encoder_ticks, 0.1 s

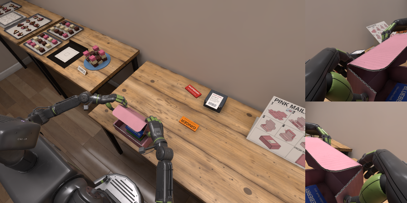R joints 19 45 -30 109 92 -31 -21, 474 -97 970, 18 67 -72, 67 46 59, 53, tips 15 11 124, 21 80 125, 4 78 125, -13 77 122, -27 79 109. L joints 19 46 -29 109 93 -32 -22, 476 108 968, 18 -65 -74, -67 47 -58, 52, tips 15 -13 125, 21 -81 126, 4 -78 125, -13 -77 122, -27 -78 109. Torso joints 458. Base. Camera 154 -470 1842, 43 42 -80, 62 -78 -8
2268,2565,1712,3293,3099,1691,1804,53,15,11,124,21,80,125,4,78,125,-13,77,122,-27,79,109,2265,2574,1722,3289,3102,1680,1795,52,15,-13,125,21,-81,126,4,-78,125,-13,-77,122,-27,-78,109,458,0,0,2048

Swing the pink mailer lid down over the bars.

2166,2535,1765,3307,3171,1736,1589,40,16,21,124,21,75,125,4,76,125,-13,73,122,-27,77,109,2160,2544,1775,3306,3171,1729,1580,22,16,-37,120,21,-69,124,4,-72,124,-13,-74,122,-27,-76,109,458,0,0,2048
